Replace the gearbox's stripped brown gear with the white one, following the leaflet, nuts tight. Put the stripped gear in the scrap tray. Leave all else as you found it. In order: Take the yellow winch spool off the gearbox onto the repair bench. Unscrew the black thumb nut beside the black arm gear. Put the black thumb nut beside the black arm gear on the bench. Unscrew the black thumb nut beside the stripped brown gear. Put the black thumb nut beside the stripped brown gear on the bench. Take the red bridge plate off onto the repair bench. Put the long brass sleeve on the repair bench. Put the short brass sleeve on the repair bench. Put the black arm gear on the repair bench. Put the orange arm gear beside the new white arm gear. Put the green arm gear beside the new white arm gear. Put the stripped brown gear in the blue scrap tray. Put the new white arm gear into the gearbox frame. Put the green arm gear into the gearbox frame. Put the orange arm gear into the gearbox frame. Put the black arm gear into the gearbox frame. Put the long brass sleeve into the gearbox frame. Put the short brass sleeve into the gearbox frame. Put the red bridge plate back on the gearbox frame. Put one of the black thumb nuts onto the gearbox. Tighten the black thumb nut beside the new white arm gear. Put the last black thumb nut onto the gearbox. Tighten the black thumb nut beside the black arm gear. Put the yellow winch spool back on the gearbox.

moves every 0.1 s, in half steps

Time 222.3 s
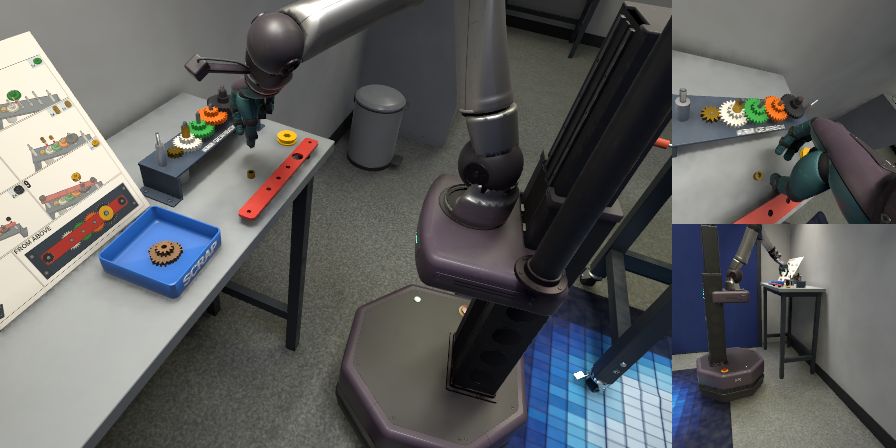C543 R473613423500600500462500593025t514527625i524567625m506567625r490540566l479539560e561534444

R515580501
R508552500
hold
hold
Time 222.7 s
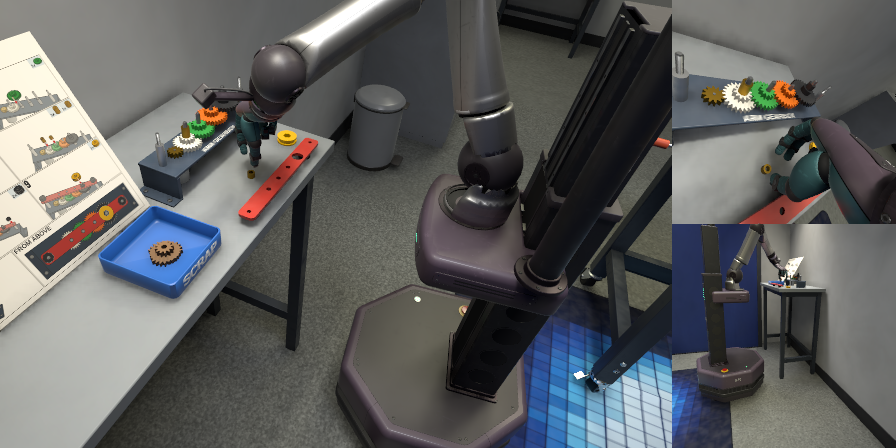C543 R474622423500600500462500593025t514527625i524567625m506567625r490540566l479539560e557536446

hold
hold
R502524502
R502548502
R502558502e441534521
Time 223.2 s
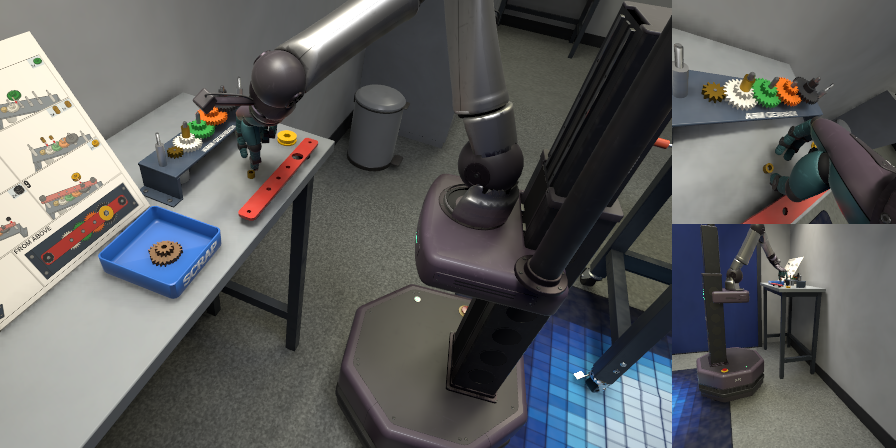C543 R474625423500600500462500593025t514527625i524567625m506567625r490540566l479539560e555537446

R502548502
R502530502500500500500
hold
hold
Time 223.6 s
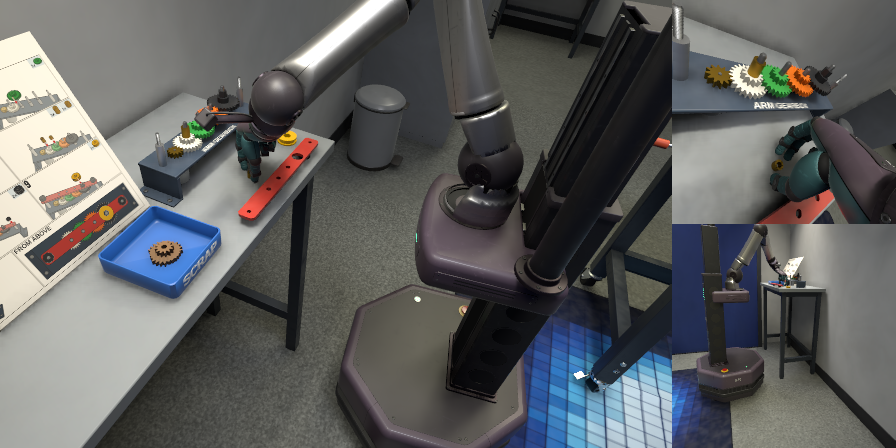C543 R474631423500600500462500593025t514527625i524567625m506567625r490540566l479539560e551539448

hold
hold
Rt501506500i499495500m500495500
hold
Rt500506500i500495500m500495500
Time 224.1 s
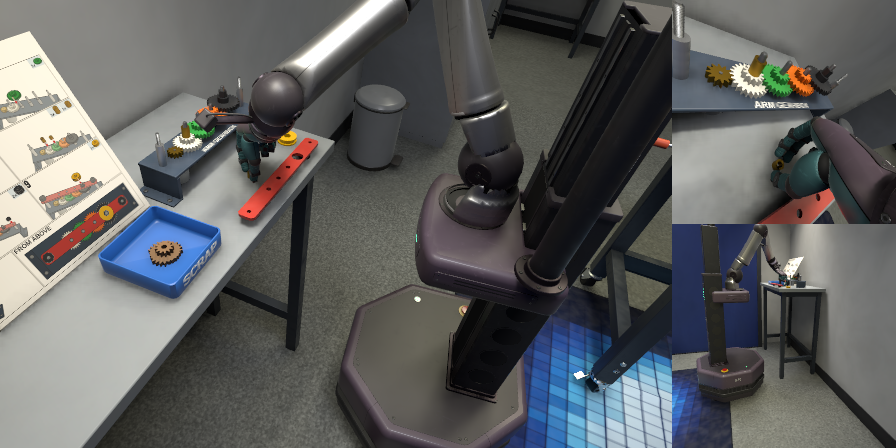C543 R474631423500600500462500593016t515531625i523562625m506562625r490540566l479539560e551539448

Rt500506500i500495500m500495500
Rt500505500i500495500m500495500
Rt500506500i500495500m500495500
Rt500501499i500499500m500495500
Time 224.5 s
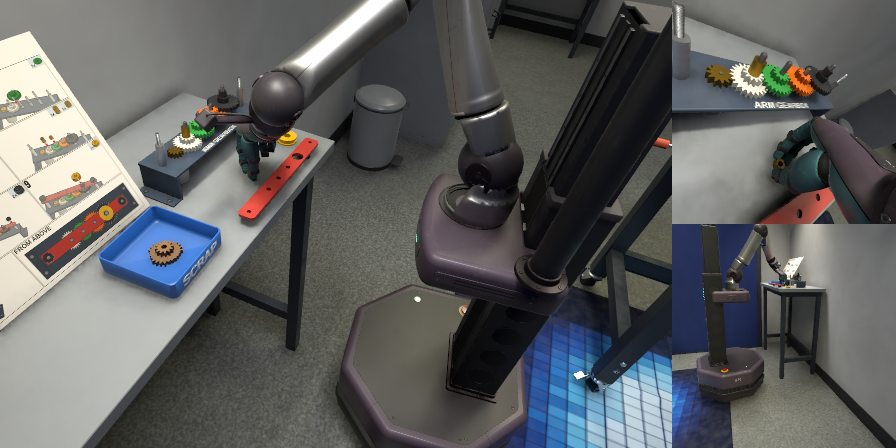C543 R474631423500600500462500593008t515535625i524558626m506558626r490540566l479539560e551539448

Rt500505498i500498499m500499499
Rt501509497i499497499m500497498r500500498l500500498
Rt501511497i499496499r500500497l501500497
R504486501t501508498
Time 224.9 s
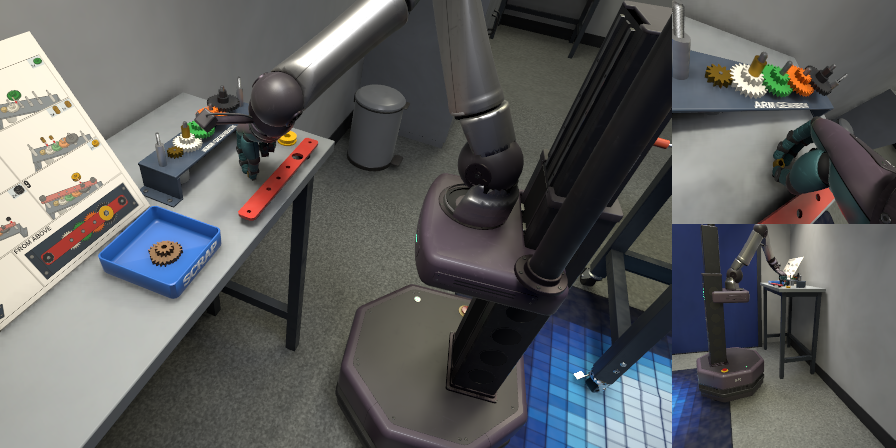C543 R474631423500600500462500593006t515537624i524558626m506558625r490540564l479539558e551539448

R504464501t500507498r500500497l501501497
R502432502r500500497
R500404502l500500498e518492496
R491384506r500500497l500500498e516494499
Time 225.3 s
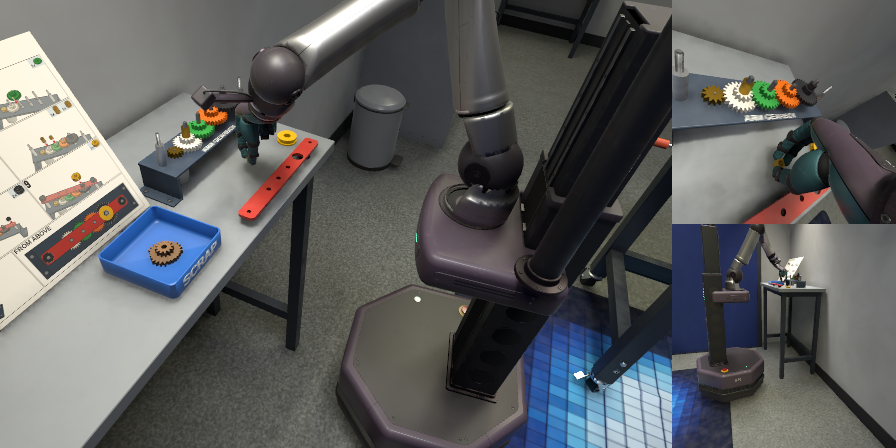C543 R473620423500600500462500592006t515537624i524558626m506558625r490540561l479540555e556536446

R480380510500498500500t501508498i499495498l500500498e504500501
R472398514500488500500t501508497m500496498r500501497l500501498e495504507
R472426514500474500500t501509497l500501498e493508516
R473452516500464500500t501510497m499495498e493512526
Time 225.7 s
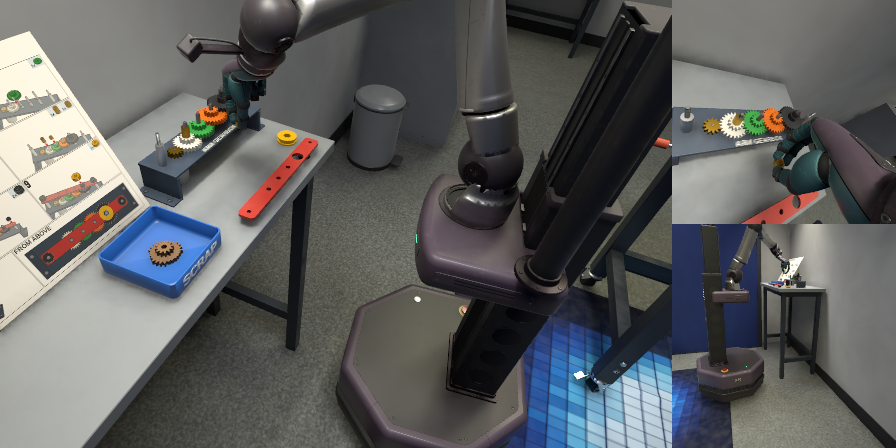C543 R468604425501600500454500589006t515537624i524558625m507557625r490541558l478541552e561534445

R473470516500458500500r499501499l500501498e491516533
R467480519500456500500i499495498e484520538
R463488520500454502500m500496498e476524544
R461492520498454502500r500501499
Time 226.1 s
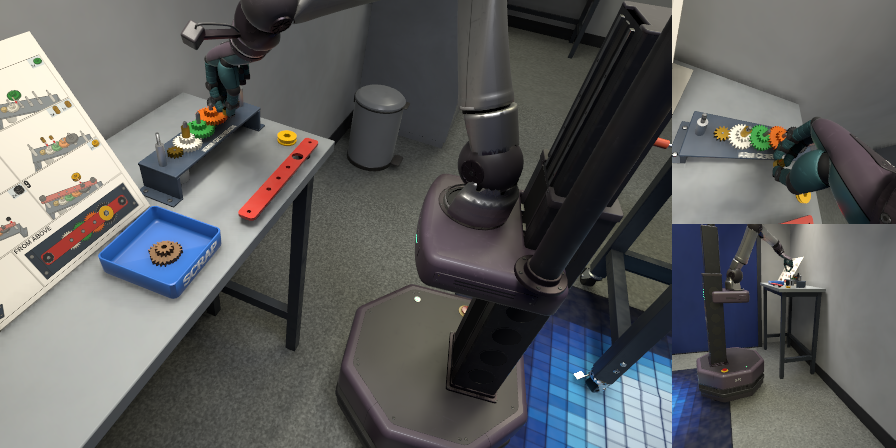C543 R462601428501600501433500575005t515537624i524558625m506557625r490541557l478542551e564535449

R459496521498454502500
R461498518498454502500
R463500518500454502500
R465502518500454502500e461546557
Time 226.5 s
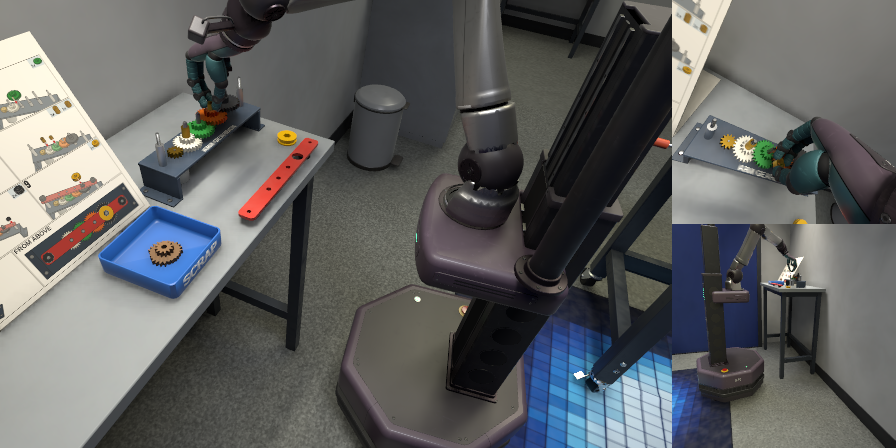C543 R455601431500600501416500554005t515537624i524558625m506557625r490542556l478542551e563538456

R467502517500458500500
R469508517498468500500
R474514514
R482518510
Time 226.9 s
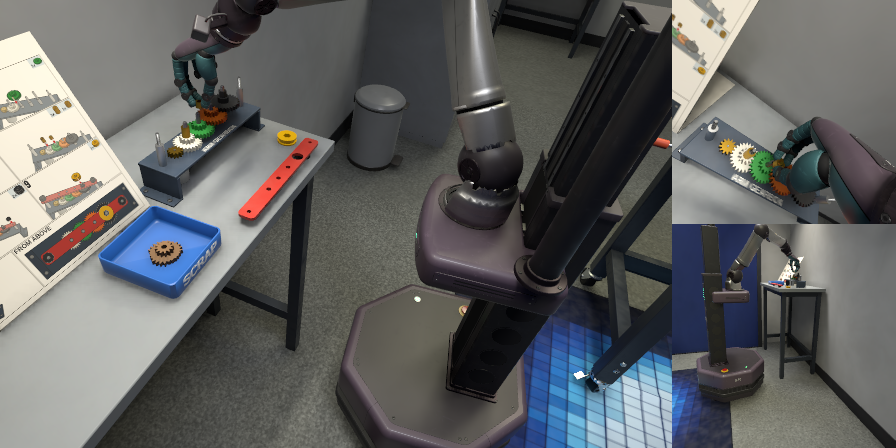C543 R449602433501600500408500539005t515537624i524558625m506557625r490542556l478542551e560543463

hold
R498506502500498502500
hold
hold
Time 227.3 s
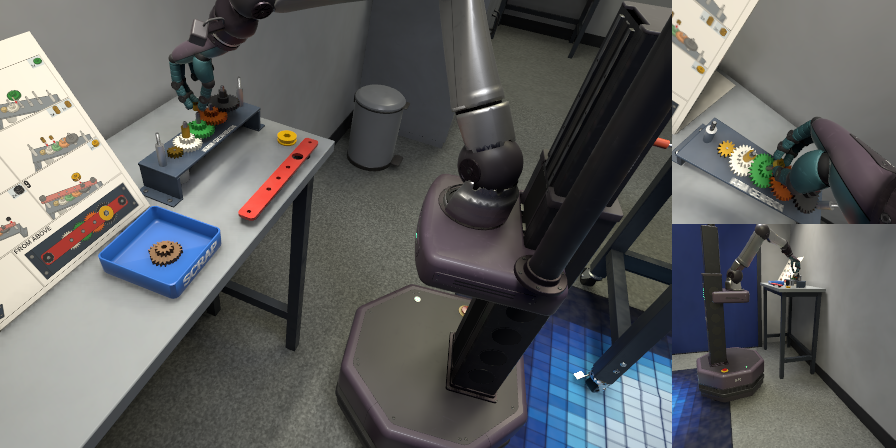C543 R448604433500600500408500538005t515537624i524558625m506557625r490542556l478542551e559544463

hold
R504500499
hold
R504506499
R504510499
R504514499
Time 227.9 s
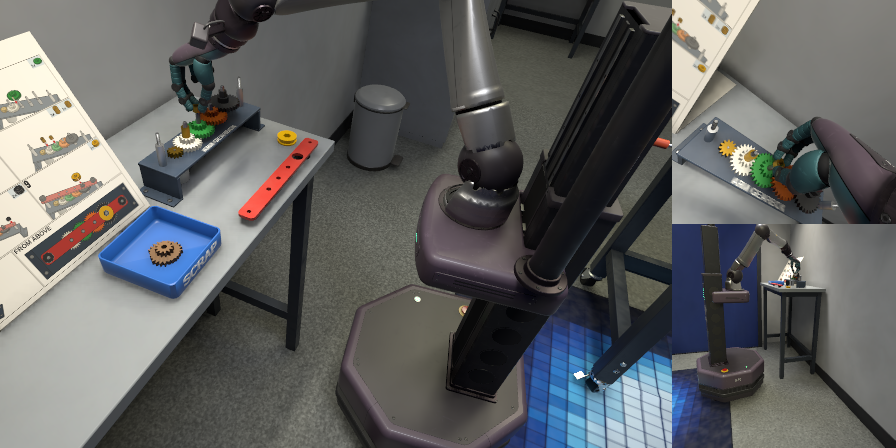C543 R448605433500600501408500538005t515537624i524558625m506557625r490542556l478542551e558544463

R504514499
R504510501
hold
hold
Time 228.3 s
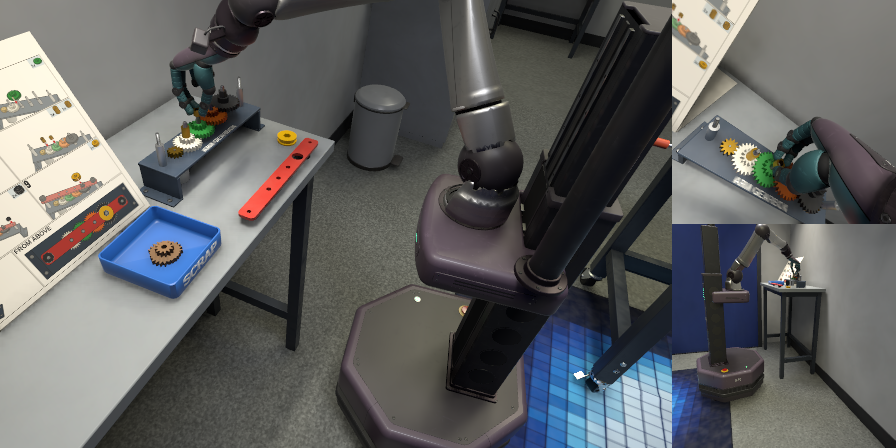C543 R448606433500600500408500538005t515537624i524558625m506557625r490542556l478542551e558544463

hold
R504508501
R504516501
R504522501e466524513
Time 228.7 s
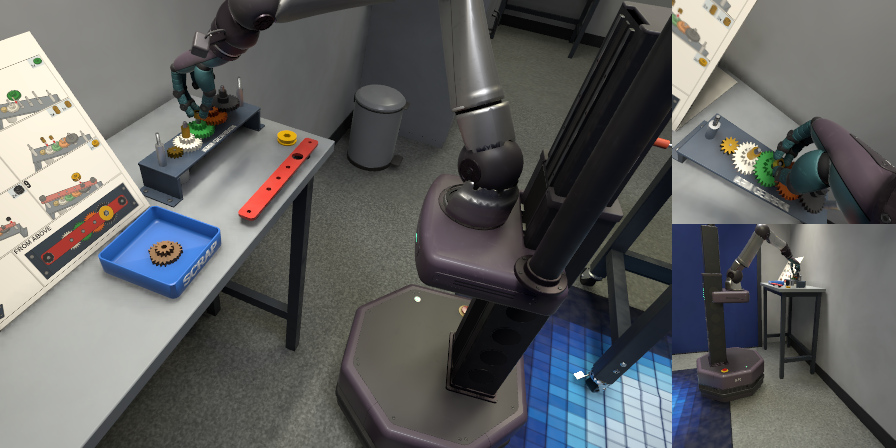C543 R449608433500600501408500538005t515537624i524558625m506557625r490542556l478542551e558544464

R502522500
hold
hold
R504502501
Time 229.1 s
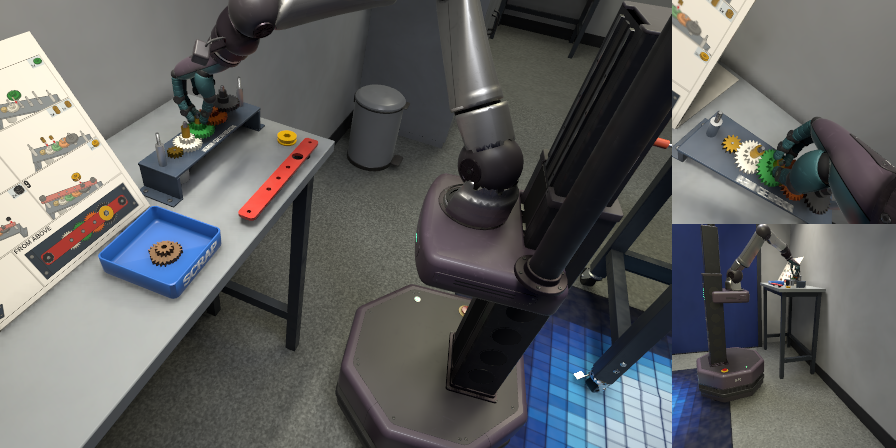C543 R448610433500600501408500538006t515537624i524558625m506557625r490542556l478542551e557545464

hold
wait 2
Rt500505498i499497499m500498499
Rt500499500i500499500m500499500
Rt500498500i500502500m500502500
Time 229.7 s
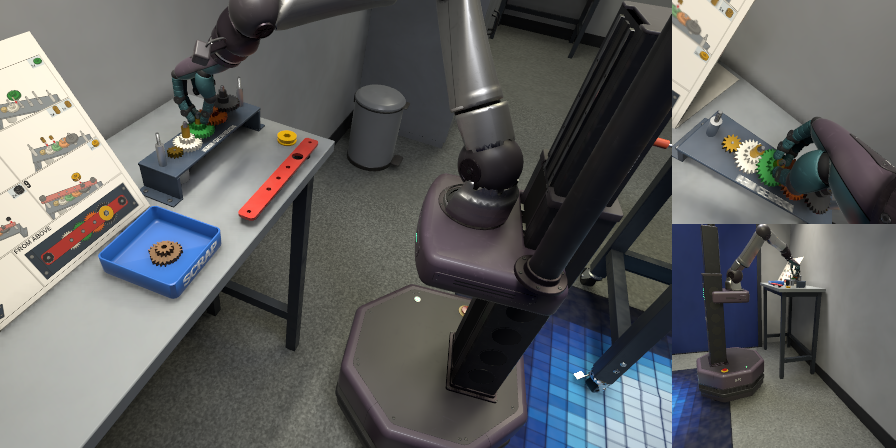C543 R448610433500600500408500538007t515536624i524558625m506557625r490542556l478542551e557545465

Rt500496500i500504500m500504500
Rt500489500i500511500m500511500r500499502l500499501
Rt500483500i500518500m500518500r500497503l501498505
Rt500486500i500513500m500514500r500499506l500499504
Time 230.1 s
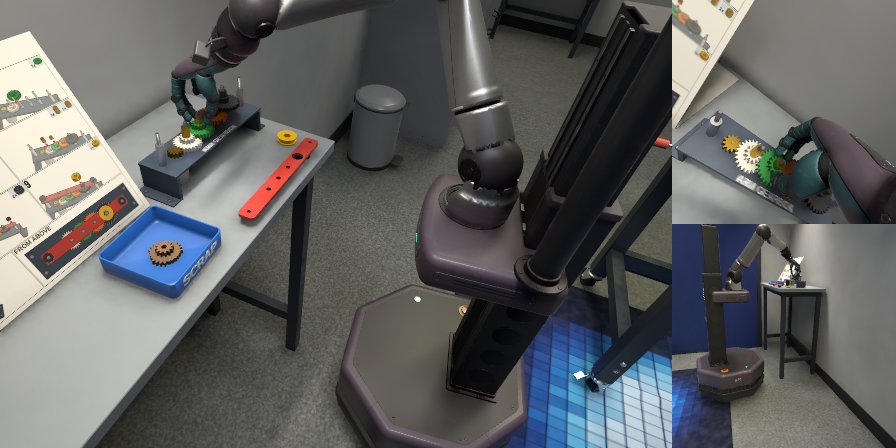C543 R448610433500600500408500538027t515526625i524568625m506568625r490541558l478540552e557545465

Rt500492500r500499504l501498504
Rt500498500r500500503l500499504
Rr500500502l501499504
Rr500500502
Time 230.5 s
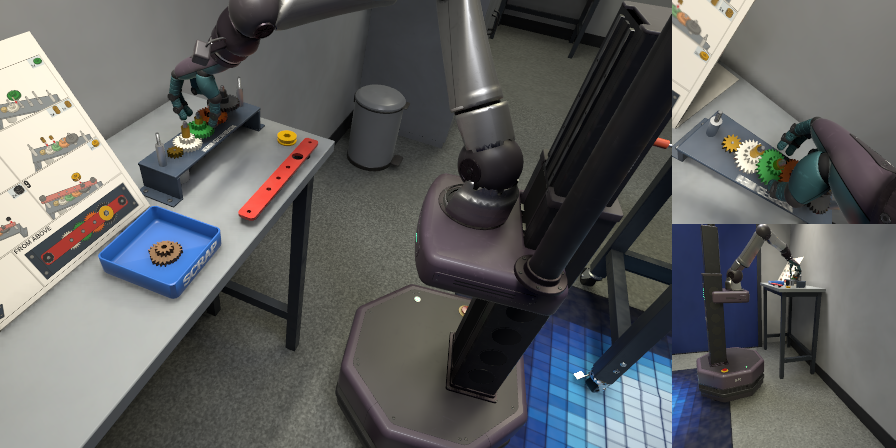C543 R448610433500600500408500538042t515518625i524575625m506576625r490540563l478539558e557545465

Rr500500502
Rr500500502l500500501
Rr500500502
R502486502
R502466502
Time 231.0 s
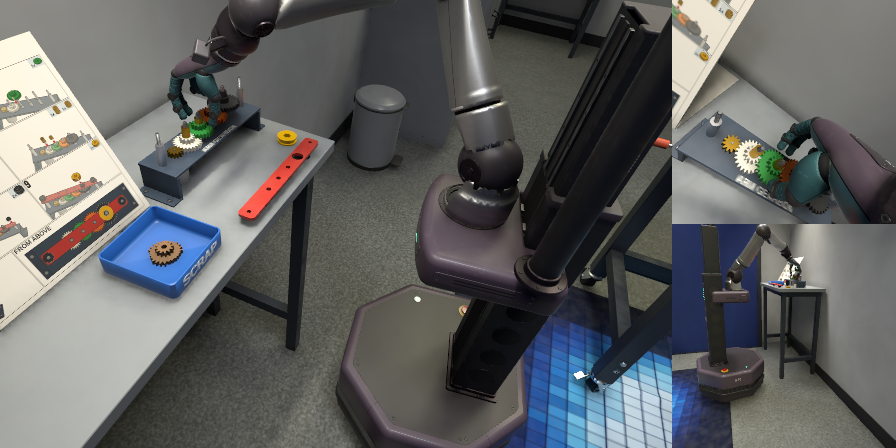C543 R448609433500600500408500538042t515518625i524575625m506576625r490540566l479539560e557545464

R510452498
R520454496
R542466487e508496500
R571478479e531488500
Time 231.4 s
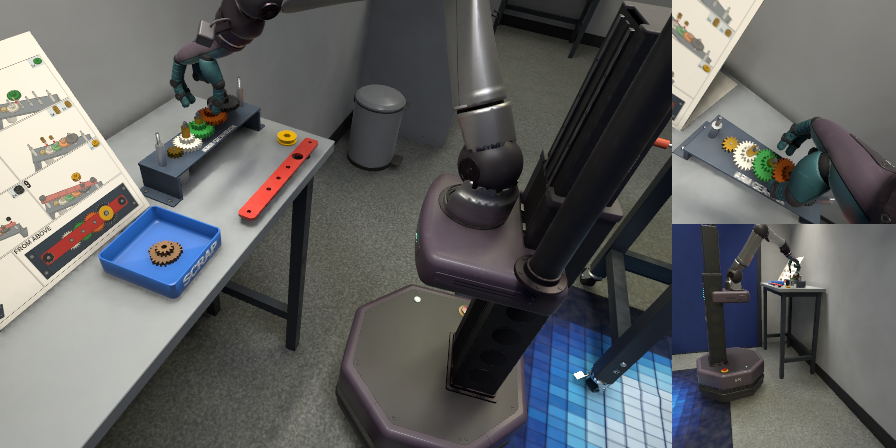C543 R452603432500600500408500538042t515518625i524575625m506576625r490540566l479539560e561543463

R598486469e552480495
R615492466498498500500e568476492
R623498462e572480493
R625504462e571488499
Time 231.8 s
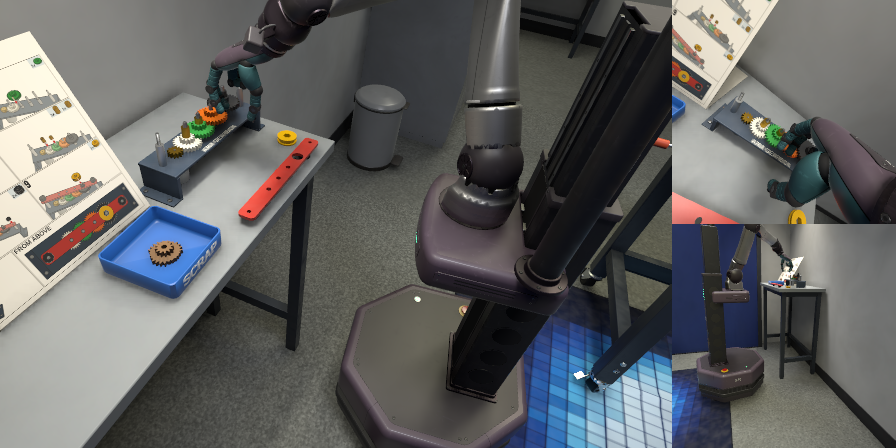C543 R470601426499600500407499538042t515518625i524575625m506576625r490540566l479539560e575537461

R619518463500498498500e558496504
R604536468e540502508
R583560474
R560582483
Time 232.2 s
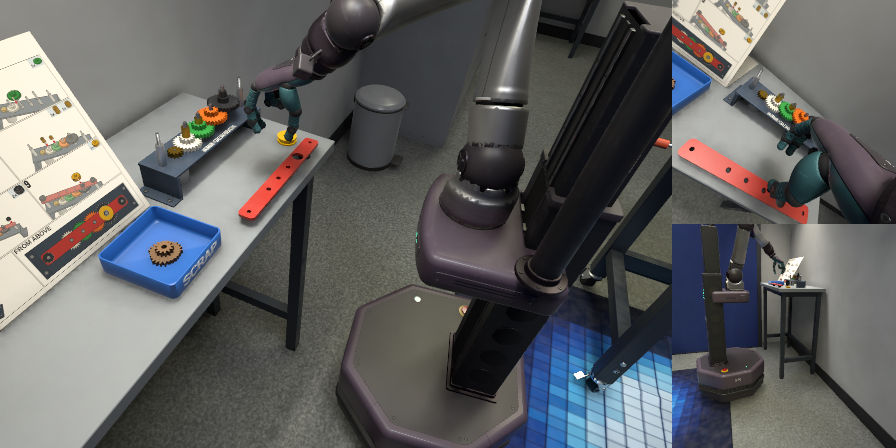C543 R485608421499600500407499537042t515518625i524575625m506576625r490540566l479539560e587537462

R539590490
R523584495
R514560497
R510534500
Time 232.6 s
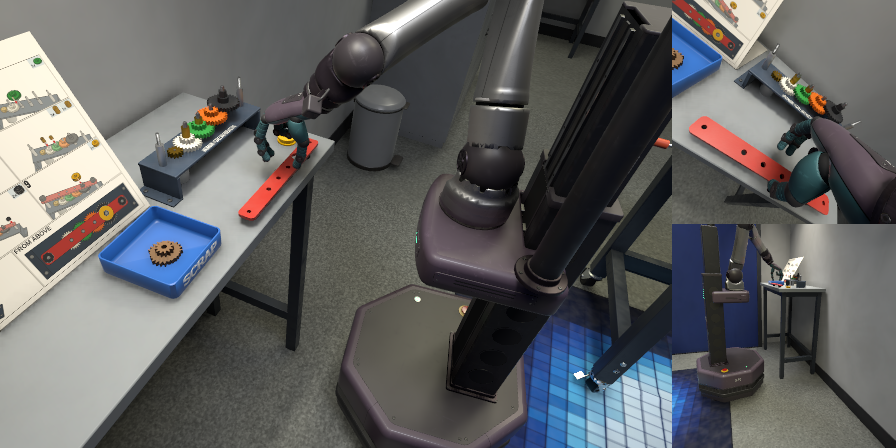C543 R489621420500600500407500537042t515518625i524575625m506576625r490540566l479539560e587535459

hold
hold
hold
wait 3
R504500499
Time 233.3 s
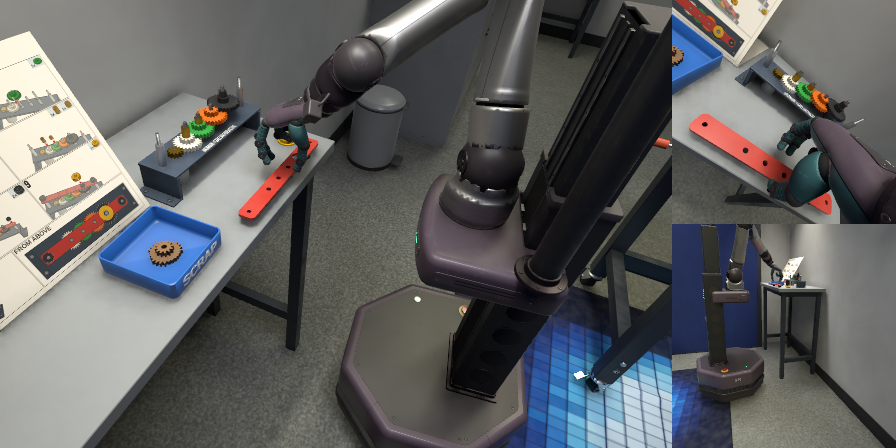C543 R489622420500600500407500537042t515518625i524575625m506576625r490540566l479539560e586535458

hold
hold
hold
R506518501e471498496
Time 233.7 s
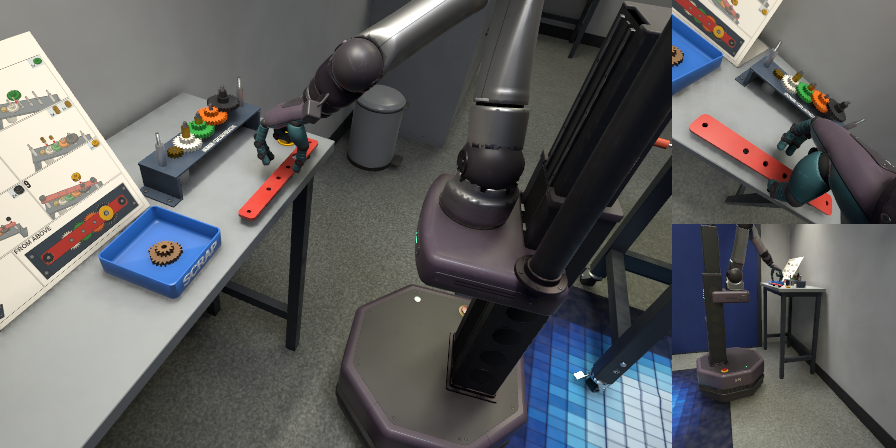C543 R488622420500600500407500537042t515518625i524575625m506576625r490540566l479539560e586535457

R506534501e465496489
R506542501e462494484
R506534501e466496485
R506520501e470498492
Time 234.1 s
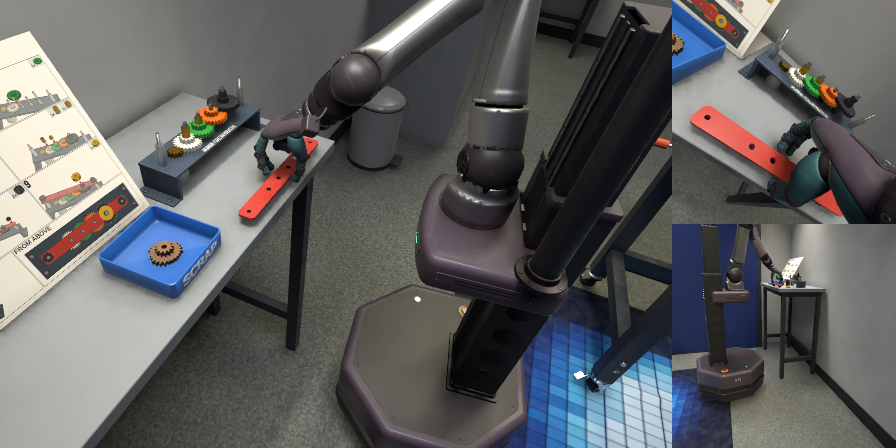C543 R488628420500600500407500537042t515518625i524575625m506576625r490540566l479539560e584534455

R506508501498502502500
hold
hold
R506498501500500500500
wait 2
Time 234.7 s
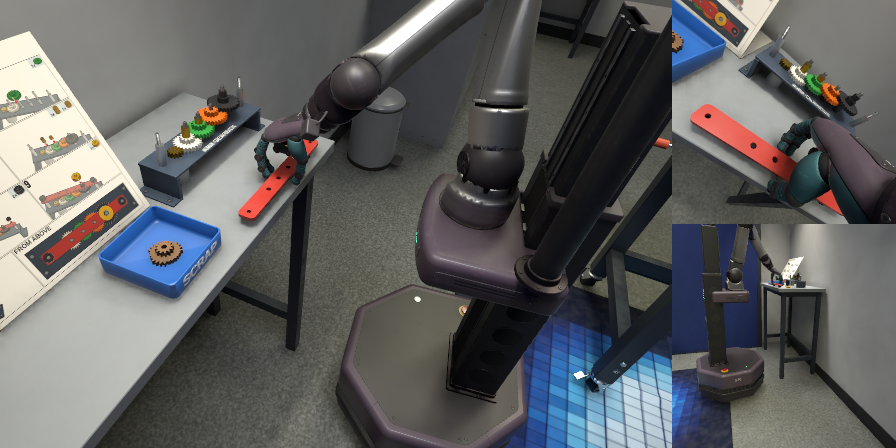C543 R488629419500600500407500537042t515518625i524575625m506576625r490540566l479539560e583533454

hold
Rt500506499i500496500m500496500
hold
Rt500505500i500496500m500496500
Rt500503500i500496500m500496500
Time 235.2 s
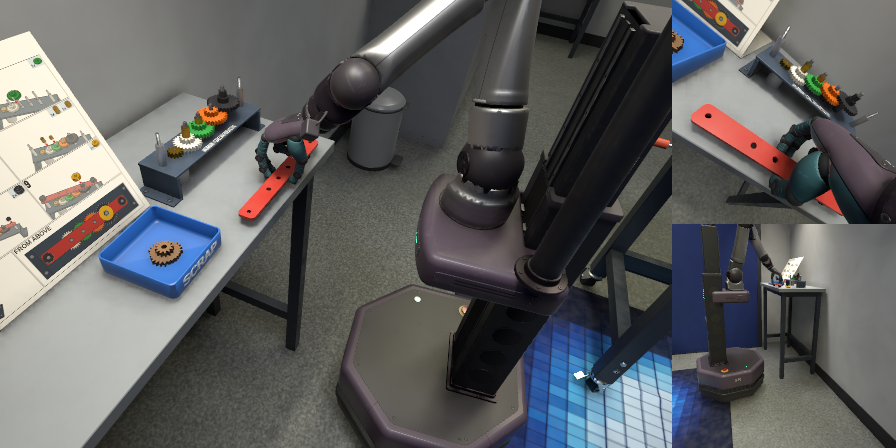C543 R488629419500600500407500537033t515523624i524571625m506572625r490540566l479539560e583533454

Rt500503500i500496500m500496500
Rt500504500i500496500m500496500
Rt500499500i499500500m501500500
Rt501507498i499497499m500497499r500501499l500500499
Rt501515496i499493498m500494498r500500497l501500497
Rt502521494i499490498m499490497
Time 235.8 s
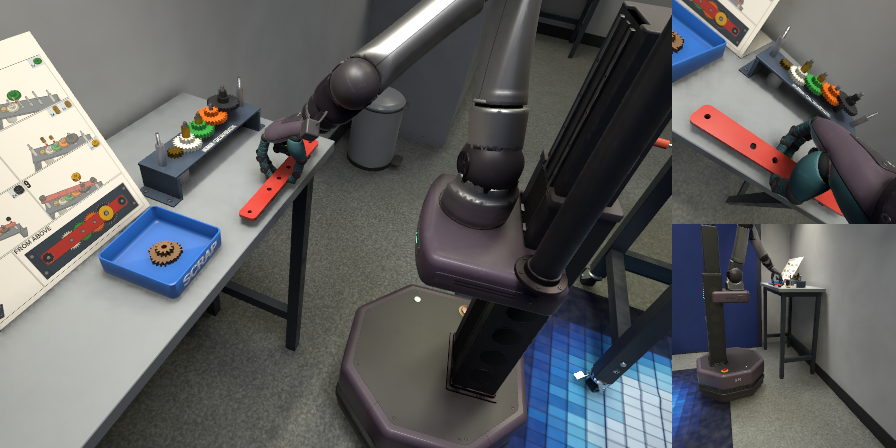C543 R488629419500600500407500537028t515526624i523569625m506569625r490540565l479539558e583533454

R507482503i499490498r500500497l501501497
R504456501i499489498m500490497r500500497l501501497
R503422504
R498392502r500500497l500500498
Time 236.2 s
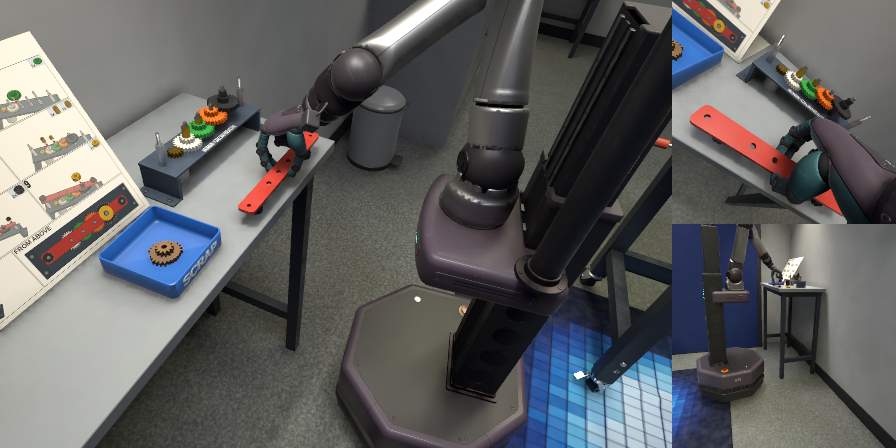C543 R488624420500600500407500538027t515526624i524568626m506568625r490540561l479540555e585534456

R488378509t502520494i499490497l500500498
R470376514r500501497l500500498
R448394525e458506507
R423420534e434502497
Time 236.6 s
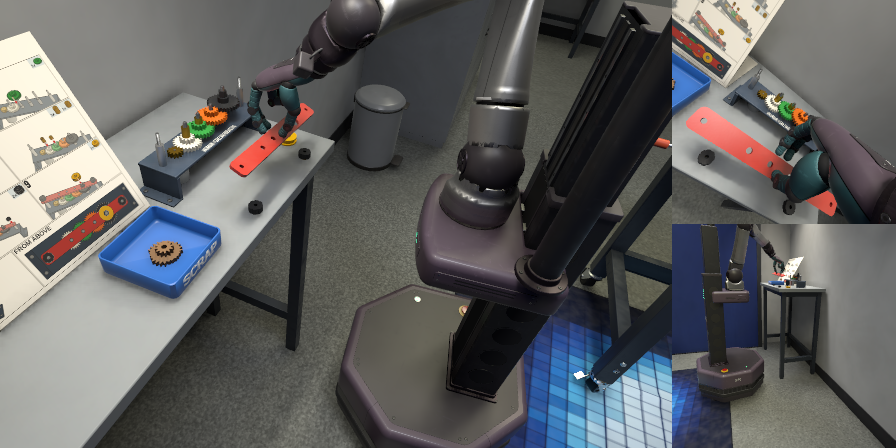C543 R483604422499600500407500537008t516539621i523561623m506562623r490541558l479540553e587537461

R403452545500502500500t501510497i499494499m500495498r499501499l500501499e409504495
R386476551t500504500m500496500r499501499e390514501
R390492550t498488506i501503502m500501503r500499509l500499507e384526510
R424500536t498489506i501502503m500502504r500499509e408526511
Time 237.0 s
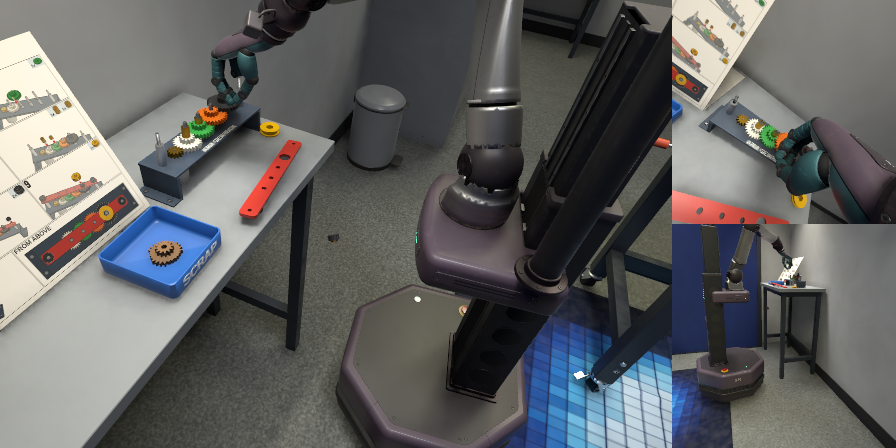C543 R465597429500600500408500538000t516545620i523558623m506557623r490541559l479540553e575537461

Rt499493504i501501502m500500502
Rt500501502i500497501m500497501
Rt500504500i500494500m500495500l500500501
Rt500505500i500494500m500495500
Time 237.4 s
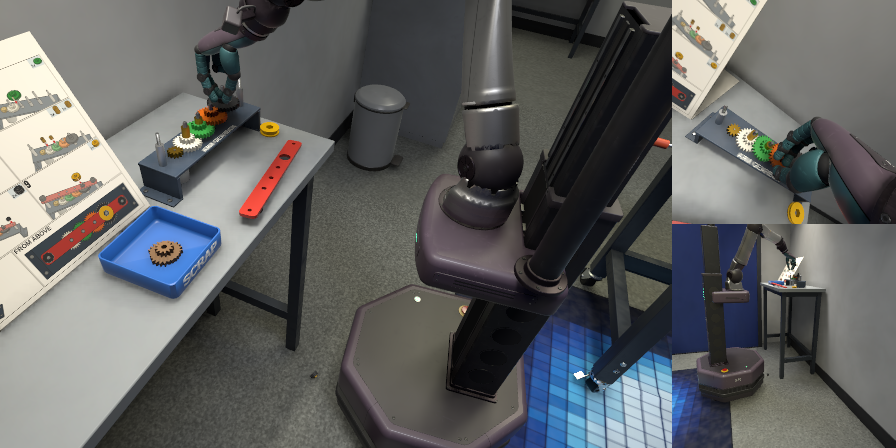C543 R460598431500600500408500538003t515539625i523557626m506556625r490540566l479539559e571538461

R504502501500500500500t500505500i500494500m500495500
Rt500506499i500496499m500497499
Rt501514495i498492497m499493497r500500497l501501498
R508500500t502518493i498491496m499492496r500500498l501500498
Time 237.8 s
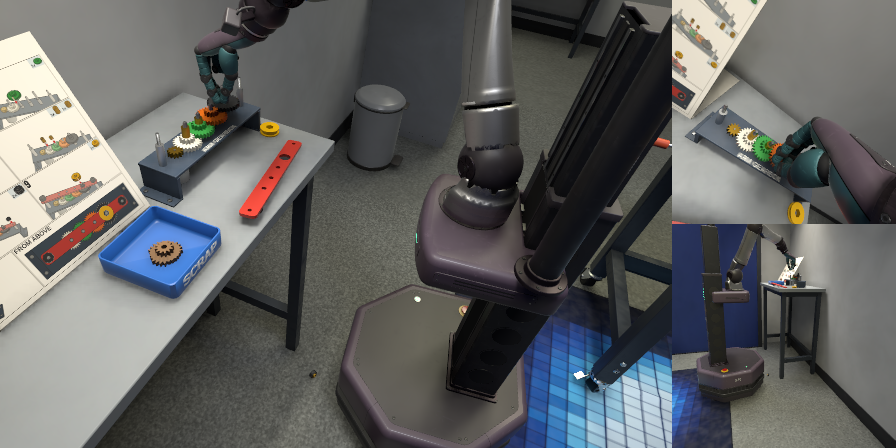C543 R460598431500600500408500538000t515543624i524552625m506552625r490540566l479539559e571538461

R521498494t501509496i499498498m500498498r500500498
R538494486t500490500i501512500m501513500r500500501l500500501
R564494476496492501500t500475501i501521501m501522501r500500502e529500510
R586496470492482502500t500474501i501519500m500522501e547508529
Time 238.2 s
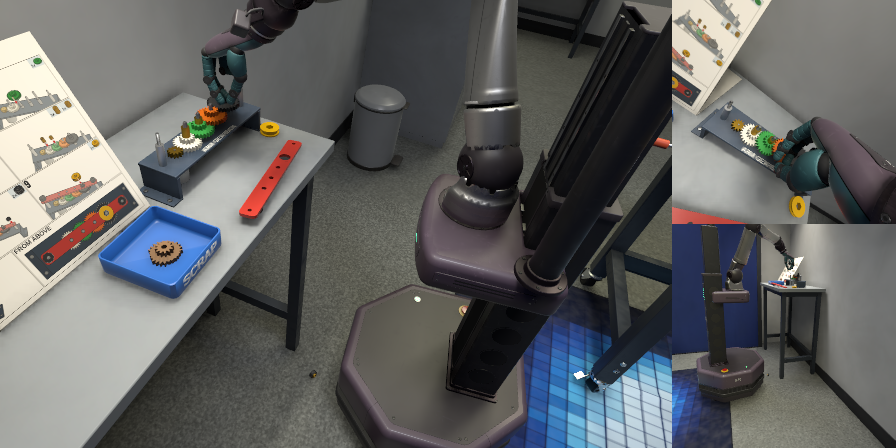C543 R465598429500600500407500537009t515537624i524561625m507562625r490540565l479539559e575537460

R595508468490478502500i499514500l500500501e552520544
R591520469488478502500e545526550
R578546471490482502500i499503500m500501500e527524541
R563568477494488501500i500501500e512514526
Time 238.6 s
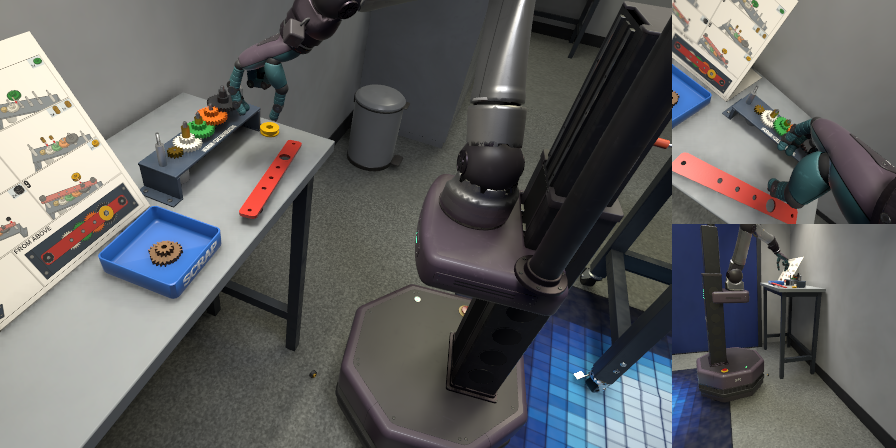C543 R479600424499600495403500526041t515519624i523575625m506576625r490540566l479539560e587540467

R545590482
R532602487
R521596494
R514580497
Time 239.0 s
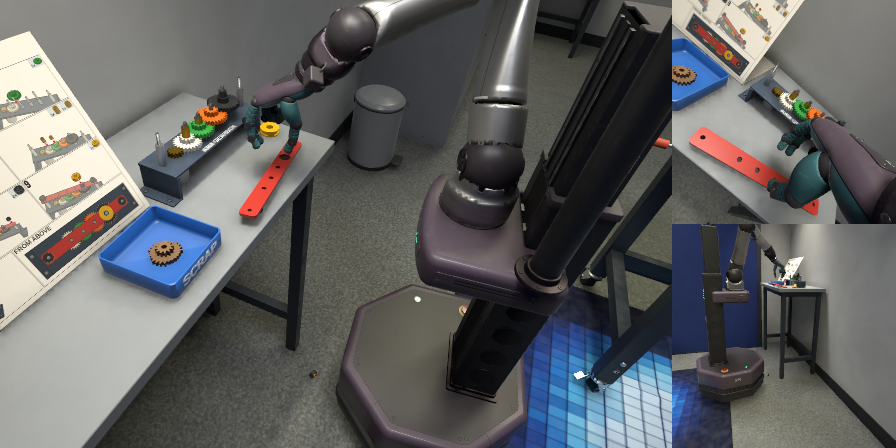C543 R484616421499600494403501524042t515518624i524575625m506575625r490540566l479539560e588539466

R508552500
R506526501
hold
hold
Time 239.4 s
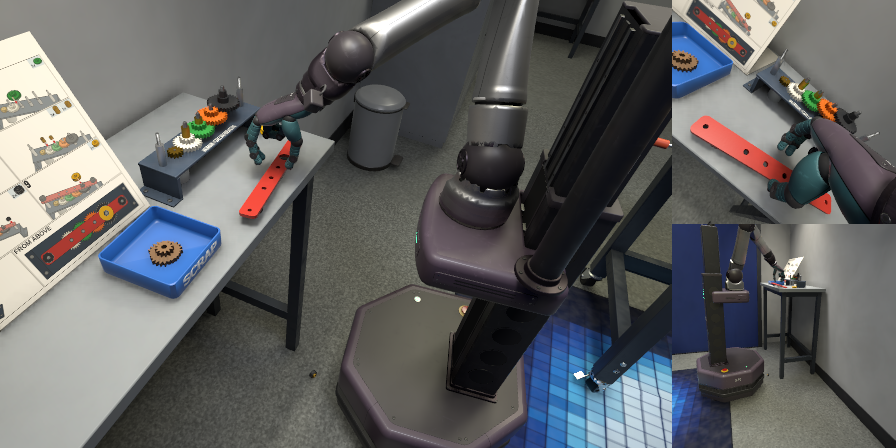C543 R485623421499600494403501524042t515518624i524575625m506575625r490540566l479539560e587538463

hold
R504514499e467508509
R502528500498498500500e460506504
R502534500e457504501
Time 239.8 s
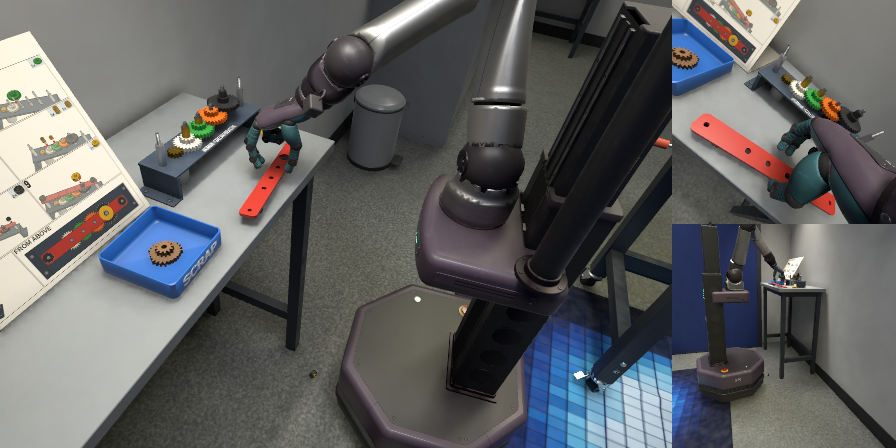C543 R484625421499600493403501523042t515518624i524575625m506575625r490540566l479539560e585538464

R504530501
R504524501500500500500
R504520501
R504514501
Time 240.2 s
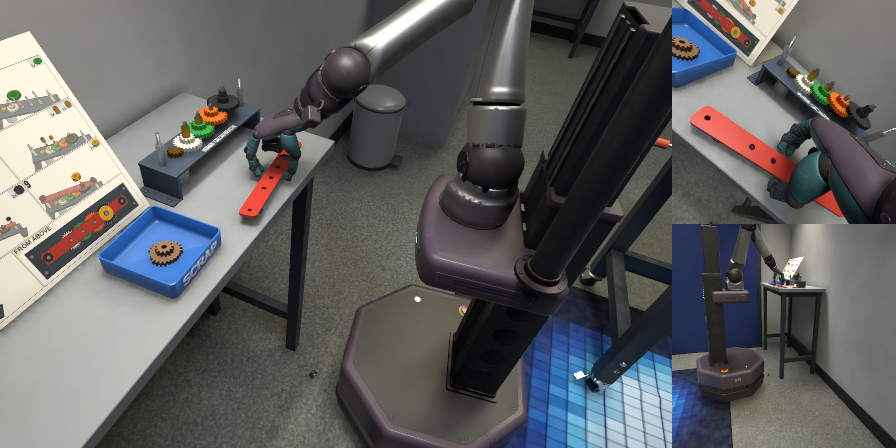C543 R484630421500600493403501523042t515518624i524575625m506575625r490540566l479539560e583537462

hold
hold
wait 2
R504498499500500502500
R506496499501502504500
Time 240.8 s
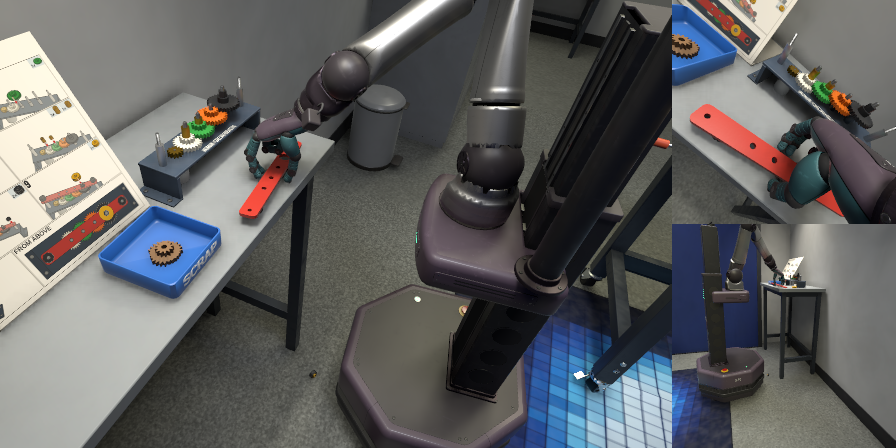C543 R484631421499600493403501523042t515518624i524575625m506575625r490540566l479539560e583537461

hold
hold
R504498501
hold
hold
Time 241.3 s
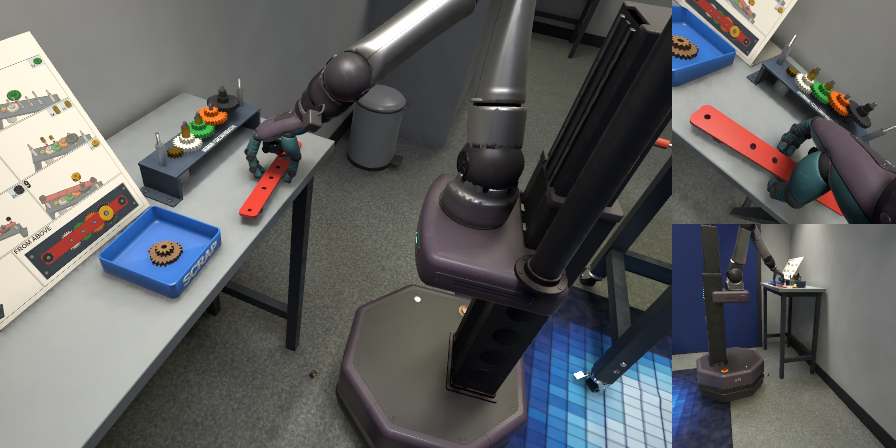C543 R484630421498600494403500524042t515518624i524575625m506575625r490540566l479539560e583536460

hold
Rt500505500i500495500m500495500
hold
Ri500495500m500495500
Rt500503500i500495500m500495500
